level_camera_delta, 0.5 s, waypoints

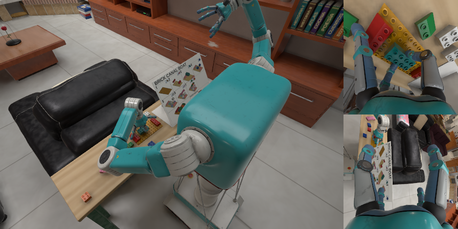R 160 354 912, -81 54 -21, -24 1 97, 126, tips 0 -73 123, 72 0 123, 0 72 123, -72 0 123. L -178 823 635, 8 99 7, -71 0 70, 25, tips 0 21 122, 87 0 116, 0 -17 122, -98 0 106. Base. Camera 858, -1 74 67, 100 2 0

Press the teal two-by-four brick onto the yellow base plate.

R500500500r500500500 L500506500500500500485t500476485i504500497m500533477r500500501 B500500500
